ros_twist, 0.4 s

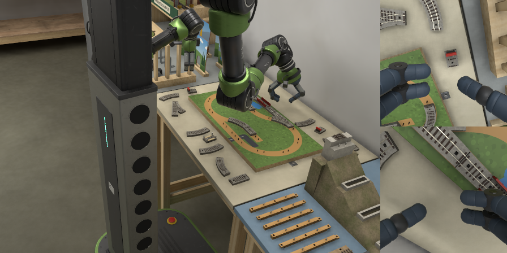R 552 -56 909, 1 1 -100, -65 76 0, 35, tips 0 -27 129, 12 25 131, -12 25 131. L 300 271 974, 0 0 -100, 50 87 0, 28, tips 0 23 130, 12 -22 131, -12 -22 131. Base. Camera -514 -960 1663, 47 69 -55, 84 -54 4

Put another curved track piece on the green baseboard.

right_twist: {linear: {x: 0.048, y: -0.164, z: -0.026}, angular: {x: -0.03, y: 0.00, z: -1.25}}
right_gripper: {position: 0.035}
right_thumb: {thumb_x: 0.000, thumb_y: 0.000, thumb_z: 0.000}
right_index: {index_x: 0.000, index_y: 0.000, index_z: 0.000}
right_middle: {middle_x: 0.000, middle_y: 0.000, middle_z: 0.000}
left_twist: {linear: {x: 0.000, y: 0.000, z: 0.000}, angular: {x: 0.00, y: 0.00, z: 0.00}}
left_gripper: {position: 0.028}
left_thumb: {thumb_x: 0.000, thumb_y: 0.000, thumb_z: 0.000}
left_index: {index_x: 0.000, index_y: 0.000, index_z: 0.000}
left_middle: {middle_x: 0.000, middle_y: 0.000, middle_z: 0.000}
cmd_vel: {linear: {x: 0.000, y: 0.000}, angular: {z: 0.000}}
